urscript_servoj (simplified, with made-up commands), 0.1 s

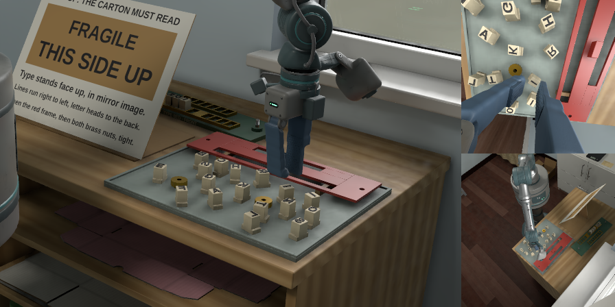R joints 25 56 92 1 31 54, 571 -253 71, 1 1 -100, 99 17 1, 25. Torso joints 349. Base. Camera -241 -1151 576, 56 74 -37, 81 -58 6
servoj([0.4415, 0.9785, 1.6045, 0.0198, 0.5461, 0.9433])
rq_move(184)
set_torso([0.349])
set_base([0.000, 0.000, 0.0000])

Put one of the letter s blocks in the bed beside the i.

servoj([0.5591, 0.9832, 1.5924, 0.0044, 0.5568, 0.8485])
set_base([0.000, 0.000, 0.0001])
